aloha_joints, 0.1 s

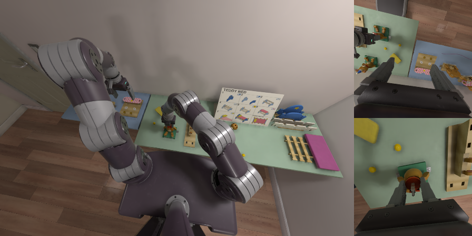R joints -42 62 15 74 -2 28 -135, 410 124 103, 2 0 -100, -3 -100 0, 38. L joints 27 22 7 98 0 53 -27, 419 376 383, 0 0 -100, 0 100 0, 94. Torso joints 807. Base. Camera 9 12 909, 50 7 -86, 14 -99 0
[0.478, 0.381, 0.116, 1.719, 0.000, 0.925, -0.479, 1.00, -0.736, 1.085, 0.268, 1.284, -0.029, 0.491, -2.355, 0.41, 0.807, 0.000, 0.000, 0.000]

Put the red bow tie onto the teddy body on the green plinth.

[0.479, 0.381, 0.117, 1.720, 0.000, 0.925, -0.479, 1.00, -0.736, 1.113, 0.271, 1.264, -0.029, 0.477, -2.355, 0.30, 0.807, 0.000, 0.000, 0.000]
